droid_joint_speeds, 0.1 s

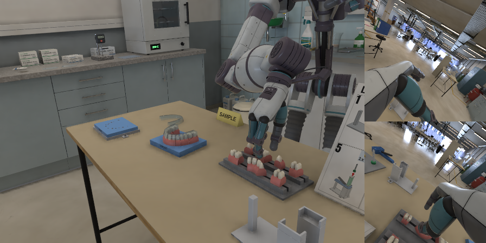R joints 56 6 -49 90 2 -92 58, 749 92 113, 0 0 -100, 98 -20 0, 24, tips 21 27 153, 22 89 155, 8 54 93. L joints 40 33 0 124 45 -66 77, 715 221 464, 43 -81 -39, -89 -45 -5, 119, tips 21 13 152, 30 -130 154, 6 -130 154. Torso joints 527. Camera 1411 376 449, -71 -61 -34, -64 77 -6

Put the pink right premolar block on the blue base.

[0.02, -0.17, -0.05, -0.25, -0.12, 0.01, 0.20, 0.80, 0.000, 0.000, 0.000, 0.000, 0.000, 0.000, 0.000, 0.000, 0.000, 0.02, 0.00, -0.01, 0.00, -0.01, -0.01, 0.01, 0.00, 0.000, 0.000, 0.000, 0.000, 0.000, 0.000, 0.000, 0.000, 0.000, -0.002]
